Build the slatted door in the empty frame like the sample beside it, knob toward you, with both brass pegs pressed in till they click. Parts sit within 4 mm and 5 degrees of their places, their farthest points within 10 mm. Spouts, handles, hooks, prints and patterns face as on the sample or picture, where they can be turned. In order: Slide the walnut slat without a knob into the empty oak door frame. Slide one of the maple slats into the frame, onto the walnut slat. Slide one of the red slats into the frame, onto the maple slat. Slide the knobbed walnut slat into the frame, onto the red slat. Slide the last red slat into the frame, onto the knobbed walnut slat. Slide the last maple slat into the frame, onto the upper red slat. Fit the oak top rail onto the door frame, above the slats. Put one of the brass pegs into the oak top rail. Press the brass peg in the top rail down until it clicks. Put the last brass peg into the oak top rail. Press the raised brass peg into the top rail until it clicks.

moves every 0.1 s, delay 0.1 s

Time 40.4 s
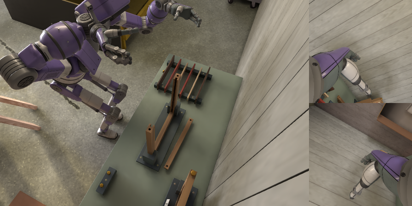C558 R480621382597485483483500401096t515488623i521606624m504606625r487607622e384639367 L537667471502487401401490499096t515512623i521394624m504394625r487393622e483736547

hold
B499498498
B496491492
B491483484
B487475477
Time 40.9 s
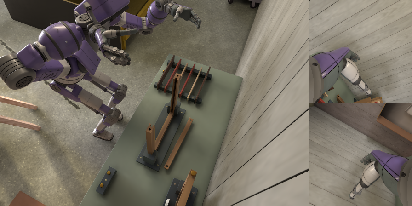C558 R478620380597485482482500402096t515488623i521606624m504606625r487607622e382639367 L536668468501486401401490501096t515512623i521394624m504394625r487393622e483736545

B485471474
B484469472
B485470473
B487475477
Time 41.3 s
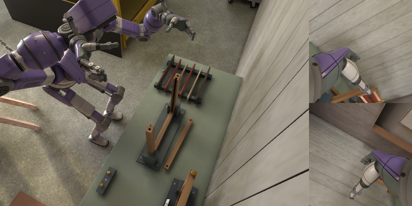C558 R461621363596485474474500403096t515488623i521606624m504606625r487607622e367639358 L527667447493487401401490508096t515512623i521394624m504394625r487393622e479736529

B491481483
B495490491
hold
hold
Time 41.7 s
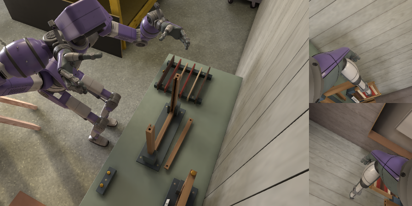C558 R451621354594485471470500405096t515488623i521606624m504606625r487607622e355639352 L520667435489487401401490512096t515512623i521394624m504394625r487393622e476736517

hold
hold
hold
hold
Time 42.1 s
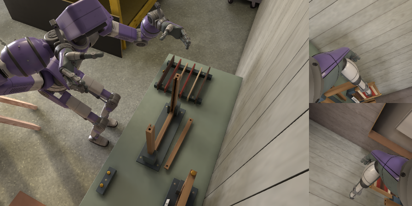C558 R452621354594485471470500405096t515488623i521606624m504606625r487607622e355639353 L521667436489487401401490512096t515512623i521394624m504394625r487393622e477736518

R501501500501499500500 Lm500501500r500501500
R504508497508495500500t500506501i500494501m500494500r500494500 L502503500502500499500t500494501i500506501m500506500r500506500
R508517494517490500500t500511501i500489501m500488500r500488500 L505506501504501498500t500489501i500511501m500512500r500512500
R514527494528484499500t500511501i500488501m500488500r500488500 L510511501507502498500t500488501i500512501m500512500r500512500
R519532498536478498500t500512500i500488500m500488500r500488500 L513515502509502497500t500487500i500512500m500512500r500512500
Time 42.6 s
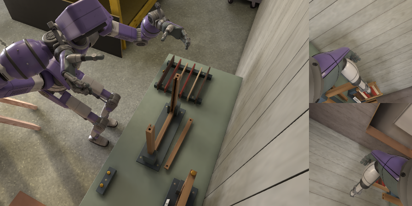C558 R454624354596488476477511403090t515494624i521598626m504600625r488600622e355642349 L522669436489489401401491512090t515506624i521402626m504400625r487400622e477735519

R520531506541474496500t500512500i500489500m500488500r500488500 L516518502511503496500t500488500i500511500m500512500r500512500
R519526514543472494500t500512500i500490500m500488500r500488500 L517520502512503495500t500488500i500510500m500512500r500512500
R517518522544472493500t500512500i500489500m500488500r500489500 L519521502514503494500t500488500i500511500m500512500r500512500
R513508526543473492500t500507500i500496500m500498500r500495500 L519522502514503494500t500489500i500511500m500512500r500512500
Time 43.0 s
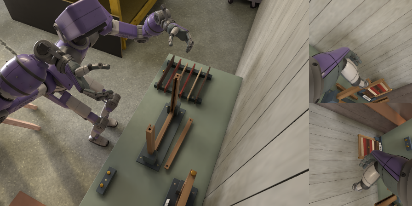C558 R462636357599488504511562422060t515509624i521584626m504584625r488584622e359659337 L528676437485505401401494515059t515490624i521416626m504416625r488416622e477732523

R509498528545473491500t500499500m500499500 L519523503515503494500t500491500i500512500m500512500r500512500
R505490526544474490500t500502500i500498500m500497500r500498500 L519524502514503495500t500491500i500513500m500512500r500512500
R500481522544475489500t500509499i500493499m500496499 L519522502514503495500t500490500i500506500m500505500r500505500
R497475517545476489500t501523496i500486498m500493499 L520523502515503495500t500498500i500503500m500502500r500504500
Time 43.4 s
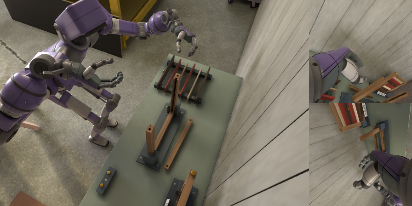C558 R465636368590465526540590482049t515514625i521579626m504579625r488578622e364674331 L535686438481526405402499519031t515478625i521432626m504432626r488432622e480727524

R494470509545477489500t500501500i500499500m500499500 L519522502514503494500t501493498i500507498m500504499
R492466502546478489500t500492501i500505501 L519523501514503494500t500498500i500503500m500503500
R491465491546480490500 L518523501514503494500t500494499i500503499m500501499
R491465482547481491500 L519522501515503494500t501485496i500508498m500504499
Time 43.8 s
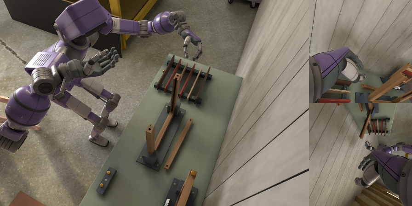C558 R463622373574436520547571552037t515522624i521573625m504575625r488577622e367685328 L543697439480546413403502524018t516470624i521438625m504437625r488436622e483723523

R493467470547483491500t500499500 L519523501515503495500t500499500i500501500m500501500
R495471462547485492500 L518523501514503495500t499505502i500496501m500499501
R500478454548485493500 L518524501514503494500
R506486452548486495500 L518523501514503494500
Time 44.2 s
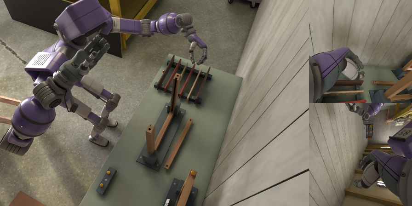C558 R459608360563424488534514593043t515518624i521576626m504576625r488577622e370692327 L551707440480564426405504529012t515466624i521440625m504438625r488436622e486719520

R514495451548486498500 L519523501514503494500t500501500
R521502453548485500500 L519523501514504495500
R529509458547484502500 L519523500514503494500
R536515464547484503500 L518523500514503494500
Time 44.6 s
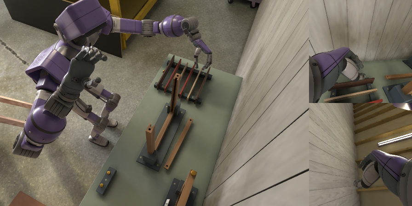C558 R464606339567442454514449585043t515518624i521576626m504576625r488577622e378699327 L559717441482579441407506535018t515470625i521437625m504437625r488436622e489715515

R544523474546484506500 L516521500513503495500
R552529484546484509500 L514520501511502496500
R558534499544484514500 L511521500509502496500
R562539513542484518500 L509524501507501497500
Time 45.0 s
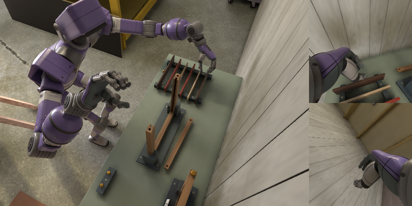C558 R482616327582483446505407537043t515518624i521576626m504576625r488577622e392701326 L565726441486589457409505540018t515470624i521437625m504437625r488436622e491712509

R557540528535486520500 L506525500504501498500
R551539539529488522500 L503526500503500499500
R542538547524490524500 L501523500
R533536546518492524500e539486515 L501516501500500499500
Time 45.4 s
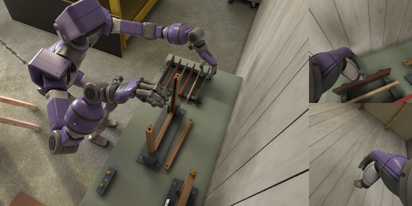C558 R506634337589532468530405489043t515518624i521576626m504576625r488577622e412699330 L568737441488592464409505542018t515470624i521437625m504437625r488436622e491715507

R522535538514496522500e528487512 L500509500
R513532526510499519500e522491511 L500503500500500500500
R507526515507501514500e513497507
R505520507504501510500
